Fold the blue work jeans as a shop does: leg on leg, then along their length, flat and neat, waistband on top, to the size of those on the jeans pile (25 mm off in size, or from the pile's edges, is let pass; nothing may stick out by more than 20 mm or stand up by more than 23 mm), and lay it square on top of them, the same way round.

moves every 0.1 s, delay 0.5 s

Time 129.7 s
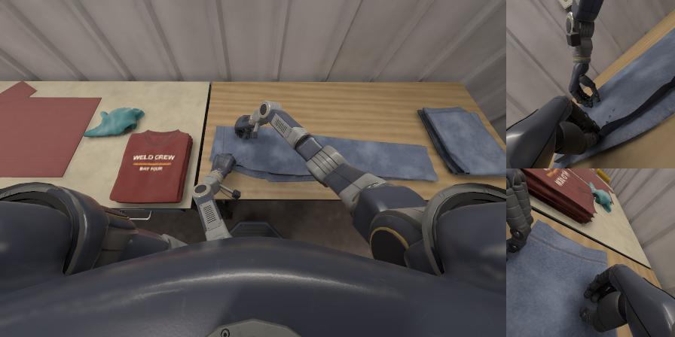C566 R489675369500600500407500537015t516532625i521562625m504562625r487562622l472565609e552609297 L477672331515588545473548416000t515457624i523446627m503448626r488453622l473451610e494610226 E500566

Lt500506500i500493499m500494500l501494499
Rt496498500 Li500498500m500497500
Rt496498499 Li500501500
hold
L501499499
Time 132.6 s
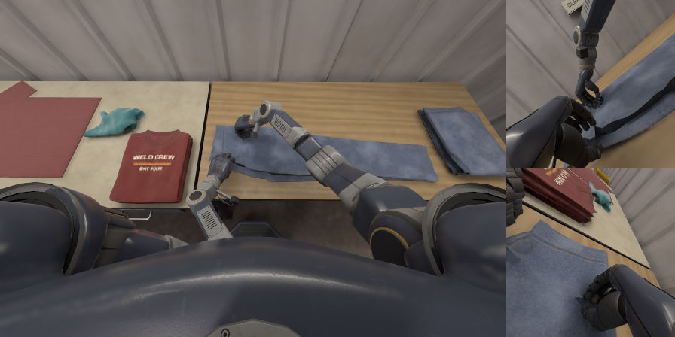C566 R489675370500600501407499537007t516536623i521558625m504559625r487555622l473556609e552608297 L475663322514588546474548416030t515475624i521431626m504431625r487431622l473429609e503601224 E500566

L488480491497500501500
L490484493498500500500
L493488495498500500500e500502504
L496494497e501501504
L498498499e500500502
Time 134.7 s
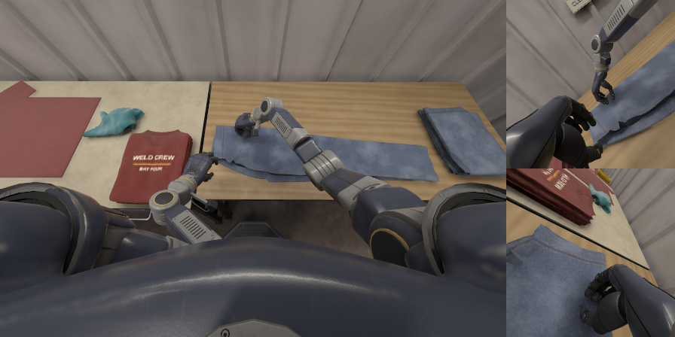C566 R490667368500600499407500537025t515527625i521567625m504567625r487565622l472565609e552611293 L463644311512592537473539412030t515475624i521431626m504431625r487431622l473429609e506598224 E500566

R516486484501513502500
R516488483501512502500
R515490483501512502500
R515493483501513501500
R515496482502513501500
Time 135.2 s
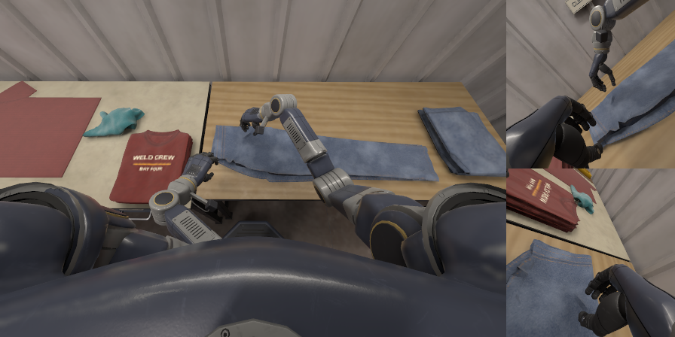C566 R500653360496600503418495558029t515525625i521569626m504569625r487570622l472571609e559621280 L463644311512592537473539412030t515475624i521431626m504431625r487431622l473429609e506598224 E500566

R515498482502513501500
R515499481502513501500
R514500481502513501500
R513501481502513501500
R513501481502513501500
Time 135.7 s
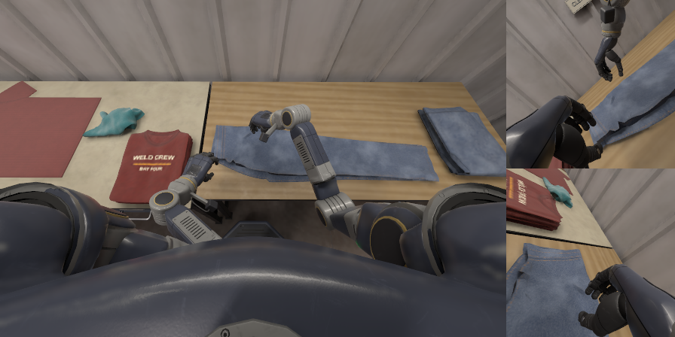C566 R508648352494600506434491574029t515525625i521569626m504569625r487570622l472572609e559627263 L463644311512592537473539412030t515475624i521431626m504431625r487431622l473429609e506598224 E500566

R514501480502513500500
R514502480502512500500
R513503480503512500500
R512503480503513500500
R512504480503513501500
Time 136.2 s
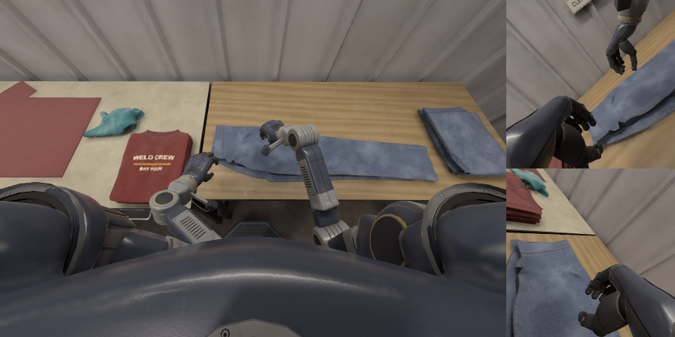C566 R516648342493599512455486588029t515525625i521569626m504569625r487570622l472572609e555630244 L463644312512592537473539412030t515475624i521431626m504431625r487431622l473429609e506598224 E500566

R513505479503513501500
R513505480502513500500
R511504482502511500500e485486470
R509505484502510500500e485486474
R507505488502508500500
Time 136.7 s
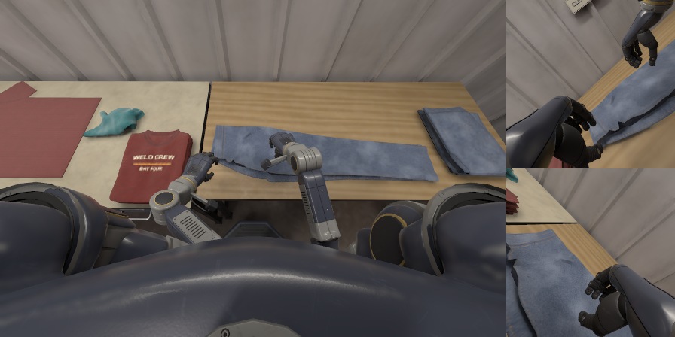C566 R524650331496598519481480596029t515525625i521569626m504569625r487570622l472572609e549627223 L463644312512592537473539412030t515475624i521431626m504431625r487431622l473429609e506598224 E500566

R504503492501505500500
R502501495
hold
hold
hold
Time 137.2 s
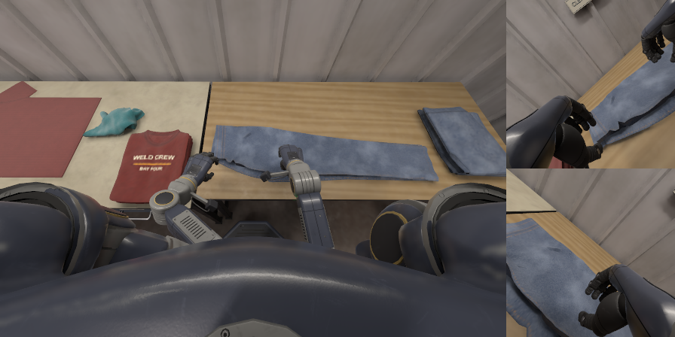C566 R530652322499597523500477597029t515525625i521569626m504569625r487570622l472572609e542619208 L463644312512592537473539412030t515475624i521431626m504431625r487431622l473429609e506598224 E500566

hold
hold
R499500500
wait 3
Le503498505
Le507495511
hold
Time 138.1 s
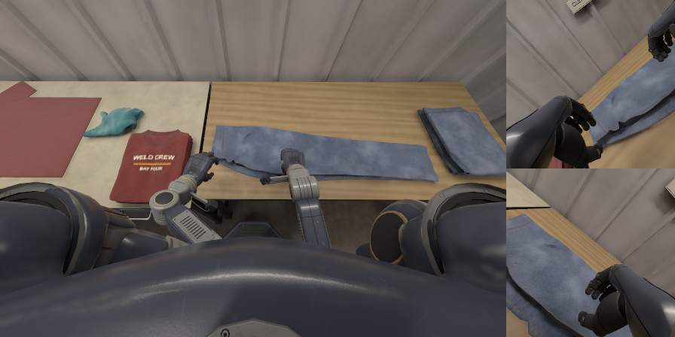C566 R531653321500597524503476597029t515525625i521569626m504569625r487570622l472572609e541619207 L463644312512592537473539412030t515475624i521431626m504431625r487431622l473429609e506598224 E500566

hold
hold
hold
B499493500
B498481500
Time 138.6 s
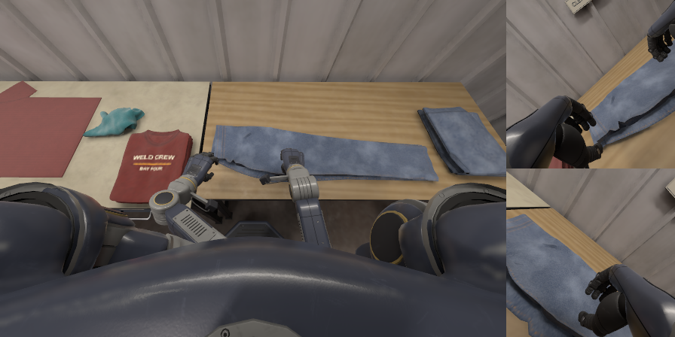C566 R531653321500597524503476597029t515525625i521569626m504569625r487570622l472572609e541619206 L463644312512592537473539412030t515475624i521431626m504431625r487431622l473429609e507596227 E500566

B496467500
B494456499
B493449499
B493447499
B494450499
B495457500
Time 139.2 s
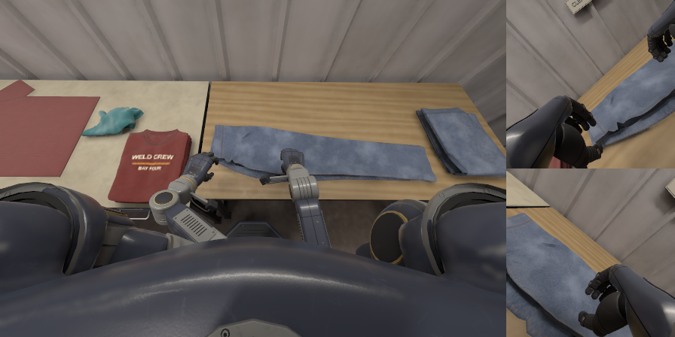C566 R532653321501597524503476597029t515525625i521569626m504569625r487570622l472572609e546618206 L464644312512592537473539412030t515475624i521431626m504431625r487431622l473429609e512596227 E500566

B496467500
B497480500
hold
hold
hold
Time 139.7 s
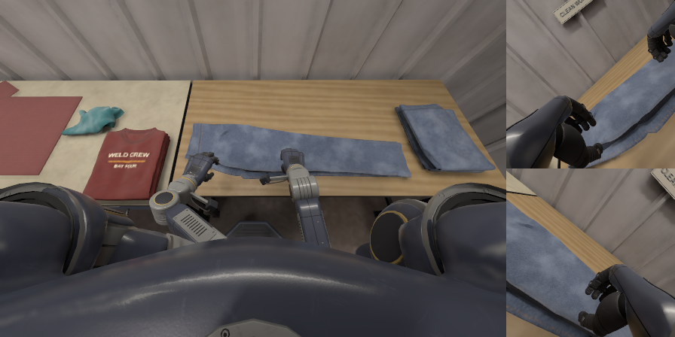C566 R530653321500597524503476597029t515525625i521569626m504569625r487570622l472572609e542619207 L462644312511592537472539412030t515475624i521431626m504431625r487431622l473429609e508597227 E500566

hold
hold
hold
hold
hold
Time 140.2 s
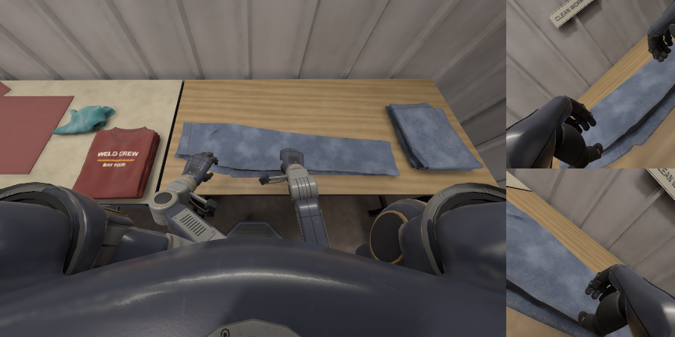C566 R530653321500597524503476597029t515525625i521569626m504569625r487570622l472572609e541619207 L462644312512592537473539412030t515475624i521431626m504431625r487431622l473429609e507597228 E500566

L498500500
hold
Rt500501500i500498500m500499500r500498500l500498500 Lt500499500i500501500r500501500l500501500
R500501499 L500502502t500494499i500504499m500501500
R500503499m500499500 L499505505499499500500t500499500i500501500m500501500
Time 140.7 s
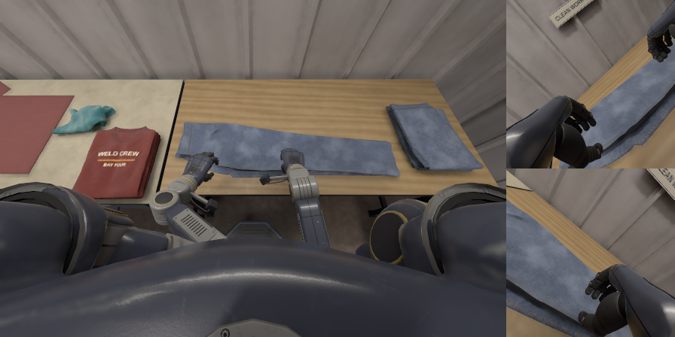C566 R531653321500597524503476597029t515525625i521569626m504569625r487570622l472572609e541619207 L463644312511592537472539412030t515475624i521431626m504431625r487431622l473429609e507596227 E500566

R499504500501500500500 L498508508498499501500t500496499i500502499l500501500
R498505500 L497511510497499501500t500502500i500499500m500501500
R499506500501500500500 L497512512497499501500
R499507500 L497512513497499501500t500502501
R499507500501500499500 L497513513497499501500e497507512
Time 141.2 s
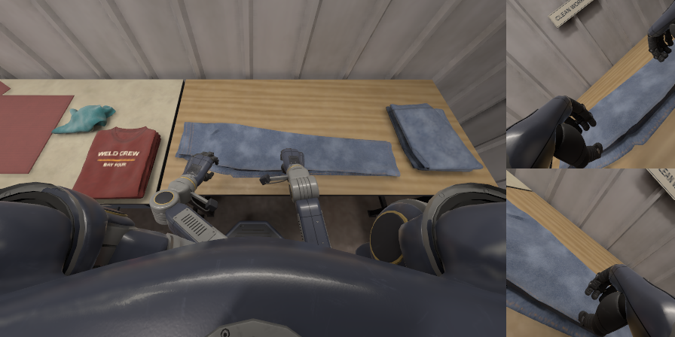C566 R531653321500597524503476597027t515526625i521567626m504568625r487568622l472570609e541618206 L463645313512592537473539412025t515472624i521434625m504431625r488432622l473429609e507598228 E500566

R499507500502500499500 L497514513497498501500
R498507500 L497514513497498501500
R499508500 L498513512498499500500
R499508501501500500500 L498514511498499500500
R499509501 L498515511
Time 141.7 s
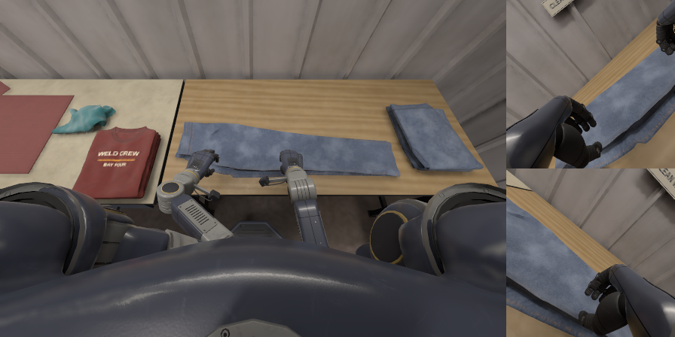C566 R530657321500597525503475597026t515526625i521567626m504568625r487568622l472570609e541618206 L461651319509594532474533409026t515474624i521433625m504432625r488432622l473430609e504602233 E500566

R500511501 L498516509e496506508
R500513501 L499517507
R500514502 L500517506
R500515502 L500517506
R500515501 L500516505
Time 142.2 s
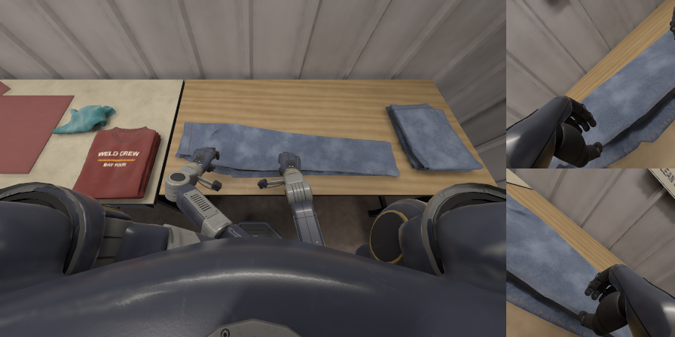C566 R530662322501596527503473596026t515526625i521567626m504568625r487568622l472570609e540618206 L460661327508596527476528407026t515474625i521433625m504432625r488432622l473430609e501607238 E500566

R500513502 L500513503
R500510502 L500510502
R500507501 L500507501500500501500e500501503
hold
hold
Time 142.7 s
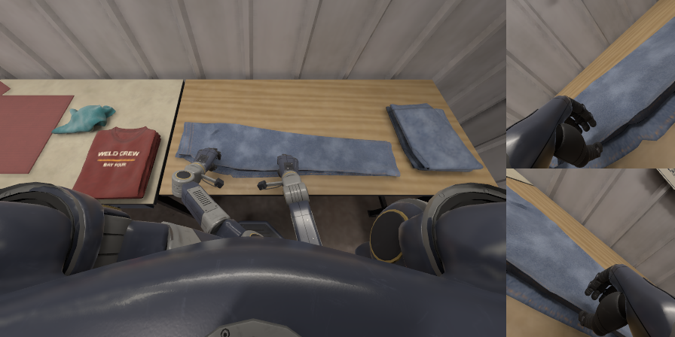C566 R530669323501596527503473596026t515526625i521567626m504568625r487568622l472570609e540619207 L460670331507596527476528407026t515474625i521433625m504432625r488432622l473430609e497611240 E500566

hold
Rt500503500i500498500m500498500r500498500l500498500 Lt500497500m500501500r500502500l500502500
Rt500506500i500495500m500495500r500495500l500495500 Lt500494500i500504500m500505500r500506500l500505500
Rt500506500i500494500m500495500r500495500l500495500
Rt500505500i500494500m500495500r500495500l500494500 Lt500495500i500504500m500505500r500506500l500505500
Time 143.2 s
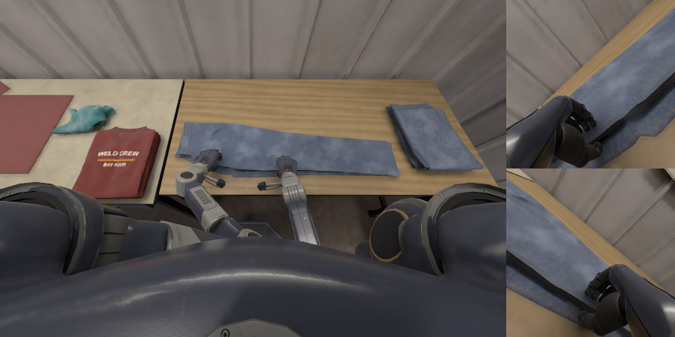C566 R530673324501596527503472596027t515526625i521567626m504568625r487568622l472570609e540619209 L460673332507596527476528407026t515474625i521433625m504432625r488432622l473430609e497611241 E500566

Rt500505500i500494500m500495500r500495500l500494500 Lt500495500i500504500m500505500r500506500l500505500
Rt500505500i500494500m500495500r500495500l500494500 Lt500495500i500504500m500505500r500506500l500505500
Rt500506500i500494500m500494500r500495500l500494500 Lt500495500i500504500m500505500r500506500l500505500
Rt499506500i500494500m500494500r500495500l500494500 Lt500494500i500504500m500505500r500506500l500505500
Rt499506499i500493499m500494499r500495500l501494500 Lt500495500i500504500m500505500r500506500l500505500
Rt500507499i500493498m500494499r500494500l501494500 Lt500494500i500504500m500505500r500506499l500505500
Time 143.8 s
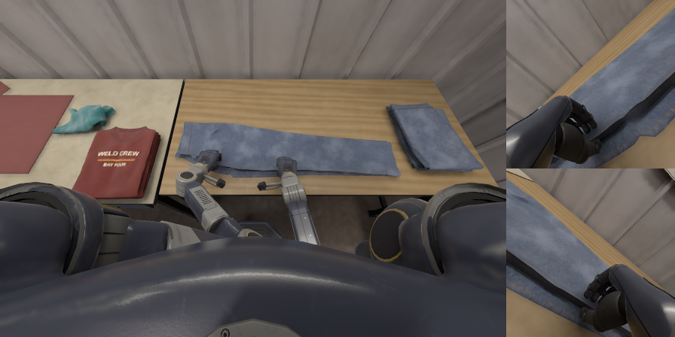C566 R530673324501596527503473596011t515533625i521559626m504561626r487561622l472562609e540619209 L460673332507596527476528407013t515467625i521438625m504439625r487440622l472437609e497611241 E500566

Rt500508499m500494499r500494500l500495500 Lt500493499i500505500m500506499r500505499l500505500
Rt500503499i500496499m500494499r500495500 Li500505500m500506499l500505500
Rt500506498m500497499 Lt500497499i500506500m500507499r500502500l500504500
Rt501511497i499493498m500496498 Li500507499m500505499
Rt501516495i499492497m501495497 Lt500494498i499504499m500503498
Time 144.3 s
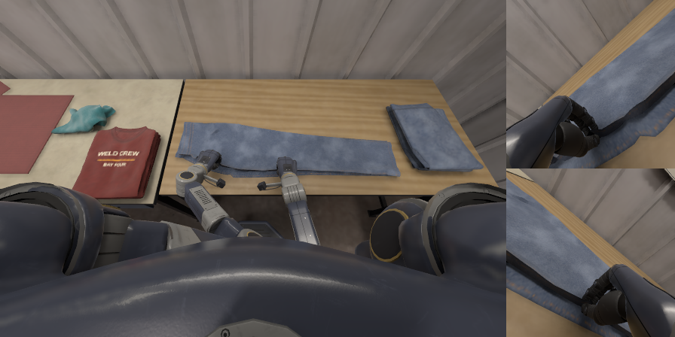C566 R530673324501596527503473596000t515539625i521553626m504554626r487553622l472553610e540619209 L460673332507596527476528407000t515460625i521444625m504446626r487449622l472444609e497611241 E500566

Rt501517494i499491497 Lt500488497i499505498m501504498
Lt501483495i499506497m501505497
Lt501481494i499507497m501506497
Lm500506497
hold
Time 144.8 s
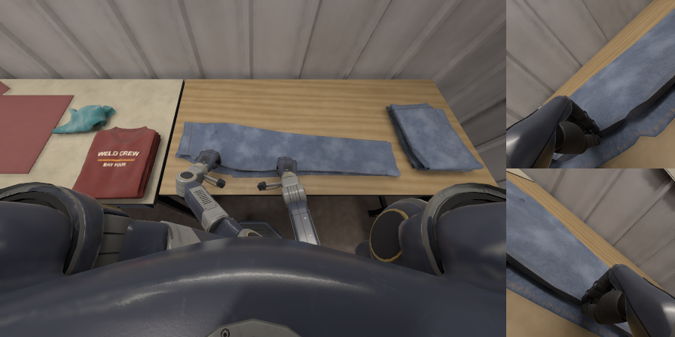C566 R530673324501596528503472596000t515539626i521551626m503552627r487548622l472549610e540619209 L460673332507596527476528407000t515462626i522448626m504449627r487453621l472451609e497611241 E500566

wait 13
Re507501501
Re515503502
Re518504502
Re518504503
Re518503504
Re517503504
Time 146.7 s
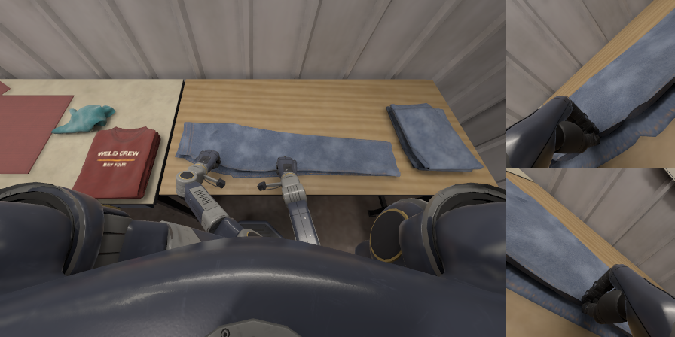C566 R530673324501596527503473596000t515539625i522551626m504552626r487547622l472549610e541620209 L460674332507596527476528407000t515461626i520449626m503449626r487453621l472451609e497611241 E500566

Re517502505
Re517502505
Re512501503 L500500498
R499500498501500500500 L499500497501500499500
R499499496502501500500 L499499496502500499500
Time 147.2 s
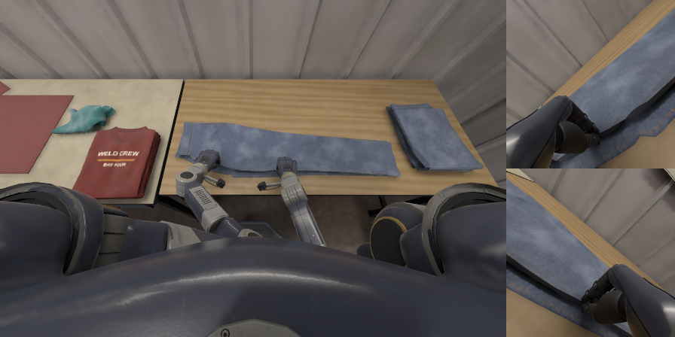C566 R530673324501596528503472596000t515539625i522551626m504552626r487547622l472549610e551622210 L460674332507596527476528407000t515461626i520449626m503449626r487453621l472451609e497611241 E500566

R499499495503501500500 L499499494503500500500
R500499494504500500500 L499499493503500499500
R500500493504500500500 L499499492504500499500
R500499493504500500500 L499499492504500499500
R500499493504500499500 L498499492504500499500
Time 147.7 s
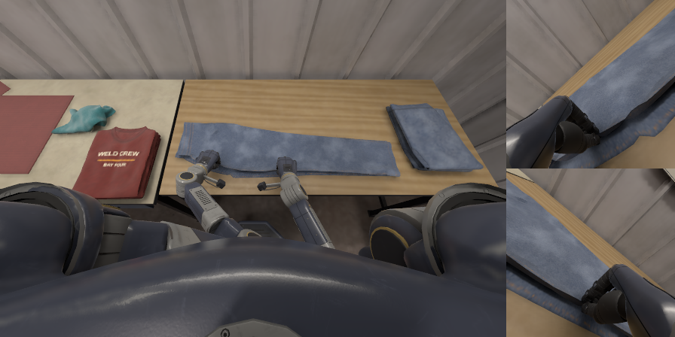C566 R530674324501596528503472596000t515539625i522551626m504552626r487547622l472549610e555622210 L460674331507596528476529407000t515461626i520449626m503449626r487453621l472451609e496611240 E500566

R499499493504500499500e494495491 L498499492504500499500
R499499493504500500500e496495492 L498499492504500499500
R500499494504500500500e494494492 L499499492504500499500
R500499494504501500500e490494492 L499499493503500499500
R499499495503501500500e489495493 L499499494502499499500
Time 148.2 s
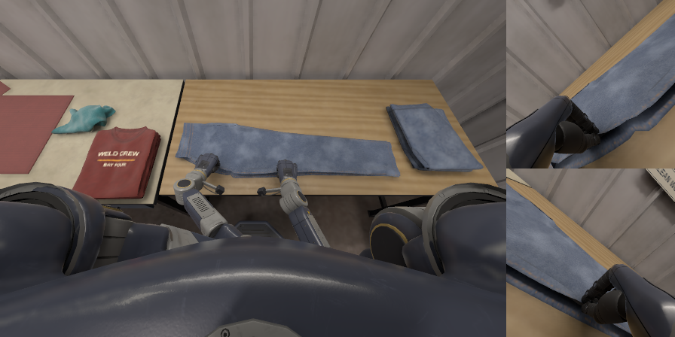C566 R530673321501594535503465593000t515539625i522551626m504553626r487547622l472549610e552619205 L459673328509594534476535409000t515461626i520449626m503449626r487453621l472451609e497611237 E500566

R499499496502500500500e491496495 L499499495502500499500
R500499497
L499500498
R500500499501500500500
hold
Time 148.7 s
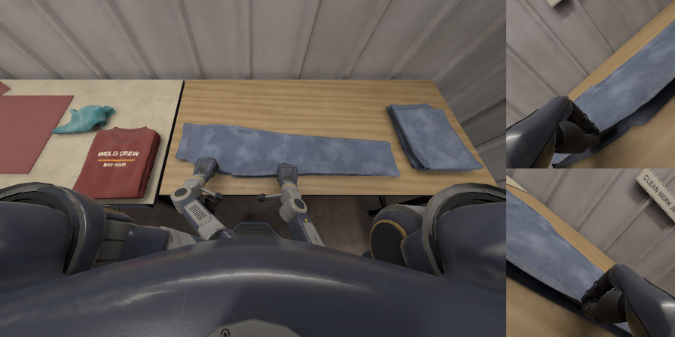C566 R530673319502591542504458591000t515540625i522551626m504552626r487547622l472549610e548616201 L459673325510591541477542412000t515461626i520449626m503449626r487453621l472451609e497610235 E500566

hold
hold
R500499499t501513495i499493497m500496497r500501500l500502500 Lt501484495i500505498m501504498r500498500l500499500
Rt500503498i499504501m500503499r500507500l499506500 L500499499t500495498i501497500m501496499r500492501l498492501
R500498499t500492499i499511500m500511500r500515500l500515500 Lt500507498i500493499m500486500r499485501l499485501
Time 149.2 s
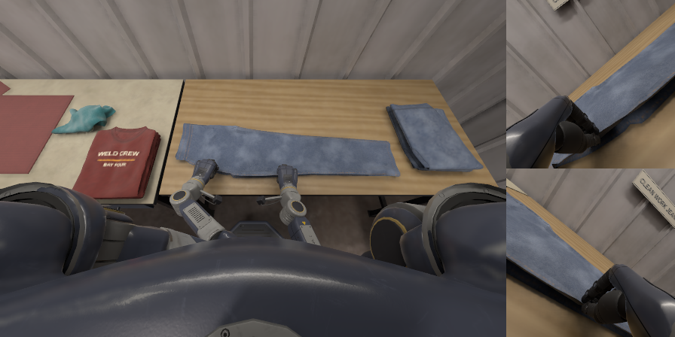C566 R530673318502590544503456590000t515540625i522551626m504552626r487547622l472549610e546615200 L459673324511590542477543413000t515461626i520449626m503449626r487453621l472451609e497610234 E500566

R500498498t500488499i499513499m500511499r500516500l500517500 L500499498501499500500t500511499i500486501m500488500r500482501l500484500
R500498498t500488500i500511499m500510500l501512500 L500498498t500512499i500485500m500490500r500489500
R500498499500499500500t500494500r500505500 Lt500507499i500490499m500496499r501495499l501495499
R500498499i500502500m500502500r500502500 L500498499t500502499i500497499
hold
R499499499 L500499499i500501500
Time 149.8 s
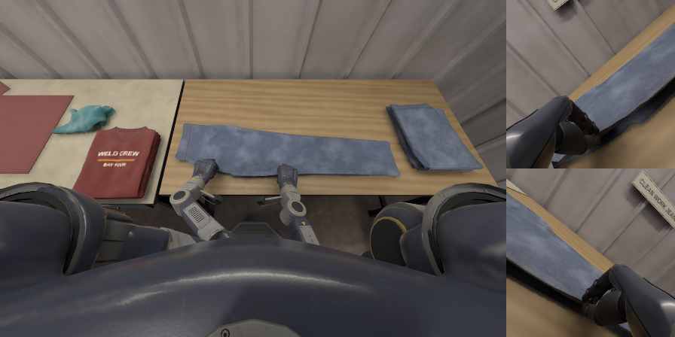C566 R530672318502590544503456590007t515537624i521558626m504559626r487558622l471560610e546615200 L459672324511590542477543413006t515464625i521446626m504441626r487442622l471440610e497610234 E500566

L500499499t500500501
hold
hold
hold
R500499494t500496500i500504500m500504500r500505500l500505500 L500499494t500504500i500496500m500496500r500496500l500495500
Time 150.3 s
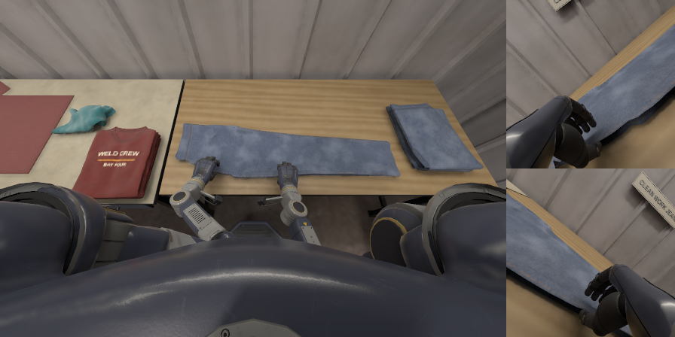C566 R530672318501590544503456590023t515528624i521566625m504566625r487566622l472568610e547614199 L459672323511590542478544413024t515473624i521433625m504434625r488434621l472432609e498609234 E500566

R500497488499500501500t500487500i500513500m500513500r500513500l500513500 L499497487t500512500i500487500m500487500r500489500l500487500
R500491484t500485500i500515500m500515500r500514500l500515500 L497491483t500515500i500485500m500485500r500488500l500485500
R501485484500500500500r500510500 L495486482499501500500m500489500r500489500e506493496
R504481490499499499500e518493491 L491480487498502501500e503497499
R507478497497497500500 L488476494497502501500e498502499
R509476500495494500500 L487473498495503501500e493507500
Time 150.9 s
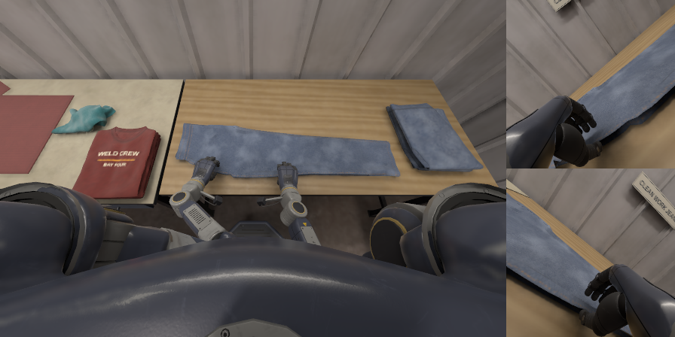C566 R530671316501590543503457590028t515525624i521569625m504569625r487569622l472571610e547613197 L459671321511590543478544413028t515475625i521432625m504432625r488431621l472429609e499608233 E500566

R510474502494493499500 L487471499494504502500e489510502
R510475502494493500500 L487472499494504502500e486513503
R509478501494493500500 L488474499495504501500e484515504
R506482501495494499500 L490480499496503501500e484513504
R504487500496496500500 L493485499497502501500e487509503
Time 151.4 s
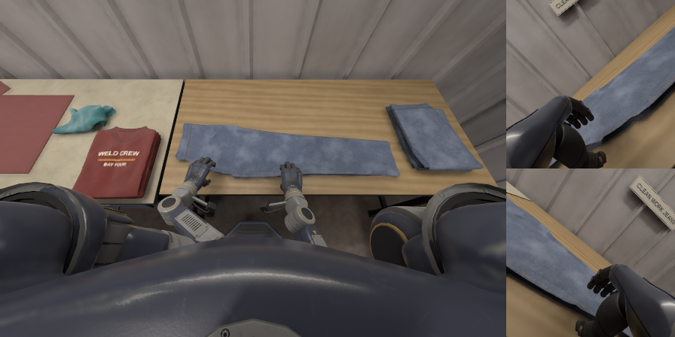C566 R532662311500592540500460592055t515512624i521582625m504582625r487582622l472584610e562610195 L454661315511591539475541412055t515488625i521419625m504418625r488418621l472416609e499608232 E500566

R502492500498498500500 L496491499498502500500
hold
L499500500500500500500
R500500499500500500500
hold
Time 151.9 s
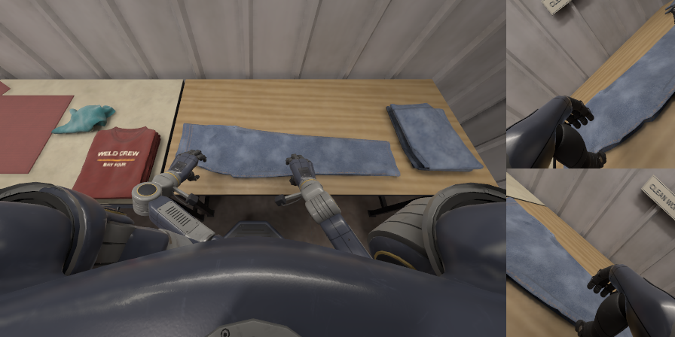C566 R537650312496595530488470594055t515512624i521582625m504582625r487582622l472584610e580610202 L448648314510595529468531410055t515488625i521419625m504418625r488418621l472416609e492614233 E500566

hold
hold
L499499501501501500500
L498497504502502501500
L496496507503502501500
L495495509504503501500
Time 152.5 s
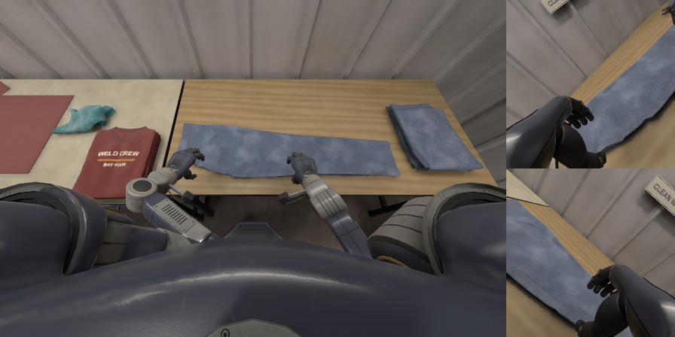C566 R538649311495596529486471595055t515512624i521582625m504582625r487582622l472584610e580610203 L447646314510596528467530410055t515488625i521419625m504418625r488418621l472416609e490615234 E500566

L494493511505505502500
L494492514506506503500e483510507
L493492515507507503500e481511508
L492490515508508503500e476513507
L492489516508510504500e471513506
L491489515507511505500e467512506
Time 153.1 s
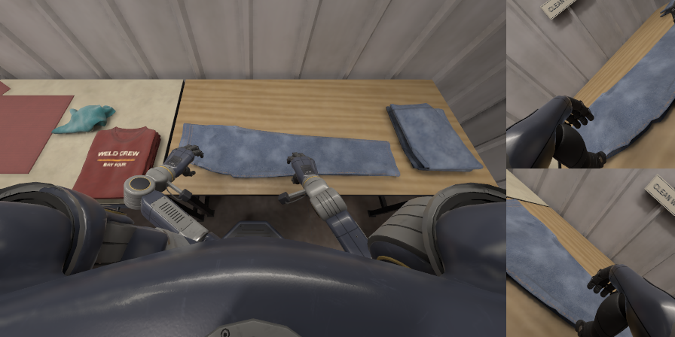C566 R538649311495596529486471595055t515512624i521582625m504582625r487582622l472584610e580610203 L446644318510594532462533414055t515488625i521419625m504418625r488418621l472416609e484619235 E500566

L491489514507511505500e464511506
L491490513507512505500e462510506
L491491511506513506500
L490492508504514506500
L489493505503515506500
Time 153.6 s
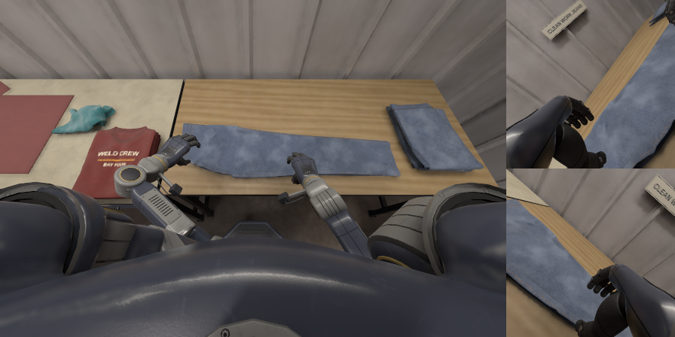C566 R538649311495596529486471595055t515512624i521582625m504582625r487582622l472584610e580610203 L442639328509590543446541426055t515488625i521419625m504418625r488418621l472416609e470626239 E500566

L487494502503514507500e452499502
L486496500501514507500e450495500
L483499496499514506500e450490499
L482499493498514506500e450486498
L479500490496512506500e451483496
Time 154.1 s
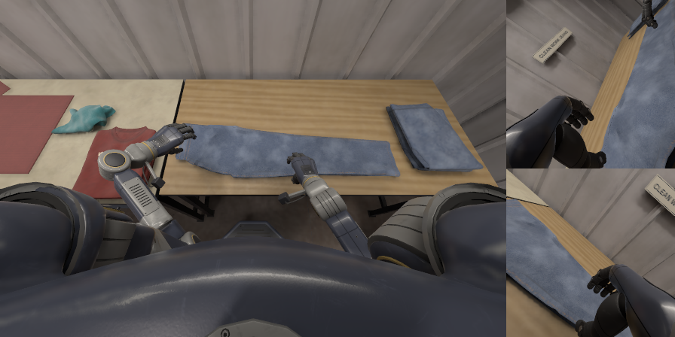C566 R538649311495596529486471595055t515512624i521582625m504582625r487582622l472584610e580610203 L437634334511586549425540447055t515488625i521419625m504418625r488418621l472416609e446630242 E500566

L477501488495512506500e453479495
L475501485494511506500e455475494
L474500483493509505500e458472493
L472500481492507505500e461470492
L470499480491506505500e464468492
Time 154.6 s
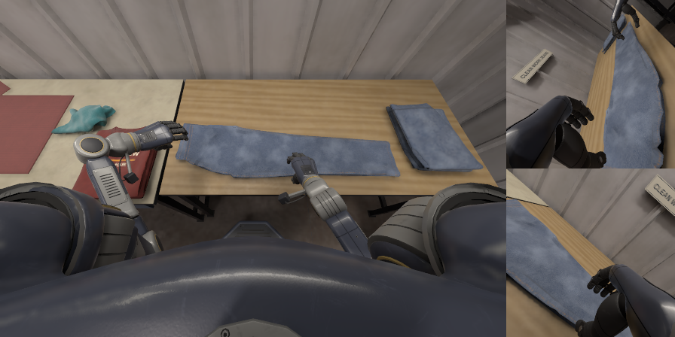C566 R538649311495596529486471595055t515512624i521582625m504582625r487582622l472584610e581610203 L428633333513588545409529469055t515488625i521419625m504418625r488418621l472416609e418624241 E500566

L470497479491505504500e468466492
L470495479492504504500e472465491
L470493479492503503500e475465491
L472492479492502503500e479466492
L474492479492500503500e483468492
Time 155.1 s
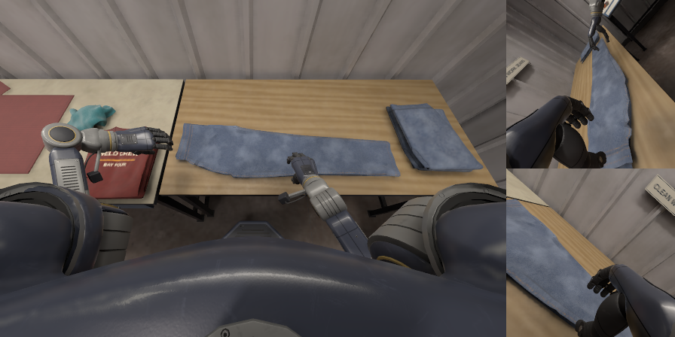C566 R538649311495596529486471595055t515512624i521582625m504582625r487582622l472584610e581610203 L411634322510596528402515484055t515488625i521419625m504418625r488418621l472416609e395608237 E500566

L475491480493500503500e486470492
L477490482494499503500e488472494
L480490485494499502500e491475495
L483491486495499502500e493478496
L487491488496499502500e495480494
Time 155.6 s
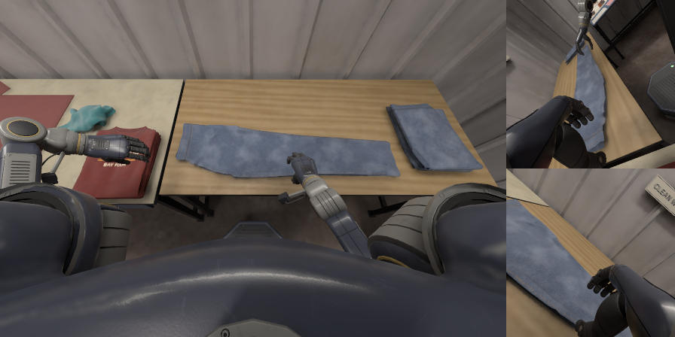C566 R538649311495596529486471595055t515512624i521582625m504582625r487582622l472584610e581610203 L394631310505599512401507487055t515488625i521419625m504418625r488418621l472416609e382589232 E500566

L489492490497499501500e496484496
L492494492498499501500e497489499
L496496495e499494498
L499498498e499496500
L500499499
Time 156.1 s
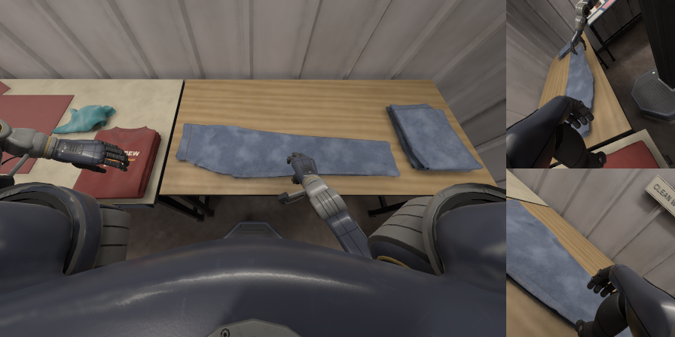C566 R538649311495596529486471595055t515512624i521582625m504582625r487582622l472584610e581611203 L383626302501600503401501485055t515488625i521419625m504418625r488418621l472416609e378575228 E500566

hold
hold
hold
hold
L503499499
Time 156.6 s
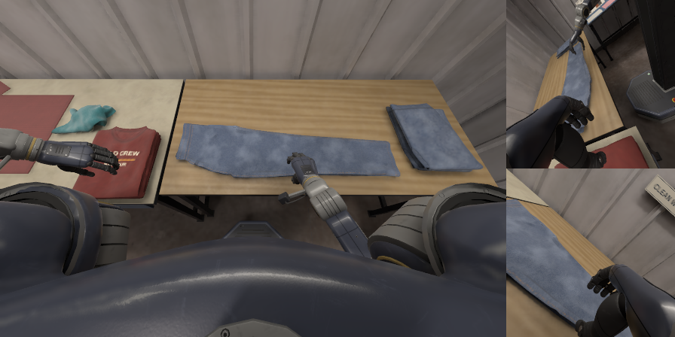C566 R538649312495596529486471595055t515512624i521582625m504582625r487582622l472584610e581610203 L380624300500600500401500484055t515488625i521419625m504418625r488418621l472416609e377572228 E500566

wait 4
R501500500
R501502501
R502504503499501500500e493504501
R502506504498501500500e488507502
R501507505498502499500e486509504
R501508507498502499500e484510505
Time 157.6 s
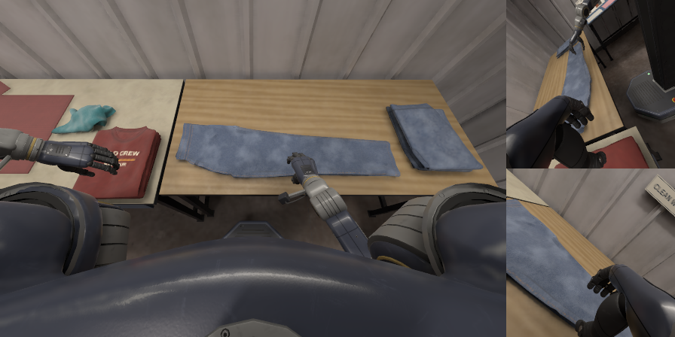C566 R538649312495596529486471595055t515512624i521582625m504582625r487582622l472584610e581611203 L380624300500600500401500484055t515488625i521419625m504418625r488418621l472416609e377572227 E500566

R502509509497502500500e482511507
R503510512497502500500e480512510
R503510514497501499500e479513512
R503510516497501499500e478514515
R505510518497501499500e477514518
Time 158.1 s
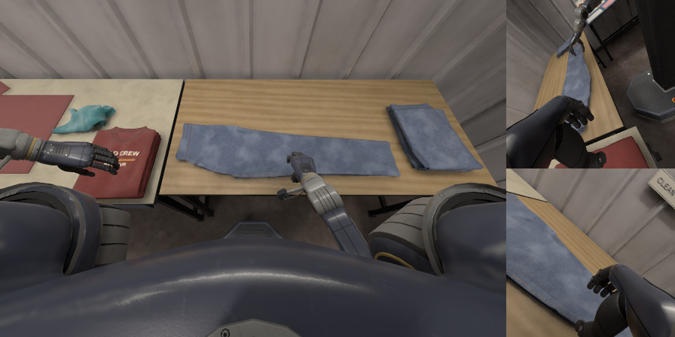C566 R538652315497597526489474596055t515512624i521582625m504582625r487582622l472584610e575615205 L380624300500600500401500484055t515488625i521419625m504418625r488418621l472416609e377572227 E500566

R506508521497500499500e477514522
R509507523496500500500e479513526
R512506526496499500500e481512530
R516504528497498499500e484511533
R520501529498497498500e488509535
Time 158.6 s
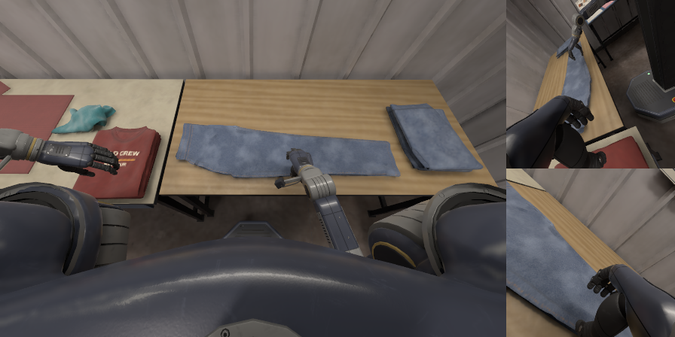C566 R540658323499598520491480598055t515512624i521582625m504582625r487582622l472584610e563622212 L380624300500600500401500484055t515488625i521419625m504418625r488418621l472416609e377572227 E500566

R525498530498497498500e493507538
R532496530498497498500
R539495527498496498500
R546493523498495498500e509501538
R552493517497495498500e517498535
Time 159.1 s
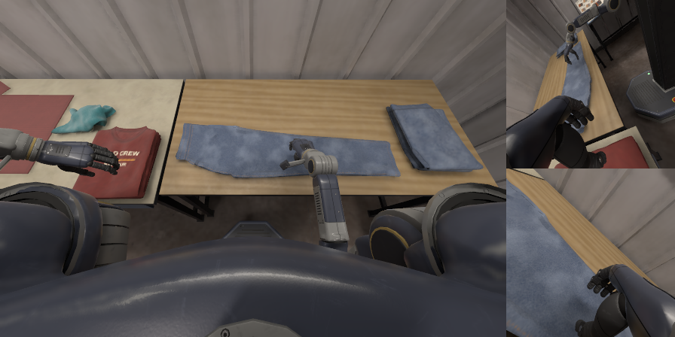C566 R547661338501599513487487598055t515512624i521582625m504582625r487582622l472584610e553628230 L381624300500600500401500484055t515488625i521419625m504418625r488418621l472416609e377572227 E500566

R559493509497496498500e522496531
R562493501497496500500e525494526
R564492493497496501500e529493521
R563488487498495501500e532491517
R559483485500492501500e536488513
